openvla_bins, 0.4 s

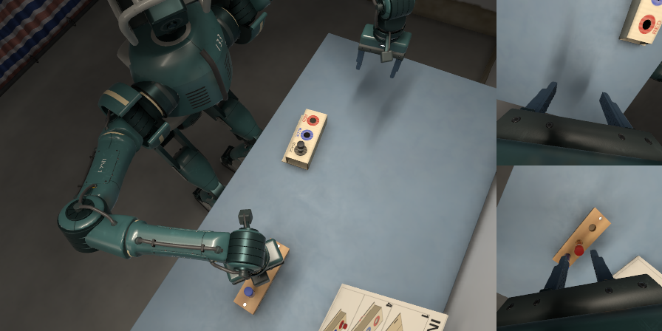R 23 233 769, 13 43 90, 92 -38 5, 42. L 348 -264 934, 12 44 89, -90 -33 28, 81. Base. Camera 907, -12 -43 -89

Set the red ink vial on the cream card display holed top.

132 141 154 128 128 128 98 128 128 128 128 128 128 188 128 128 128
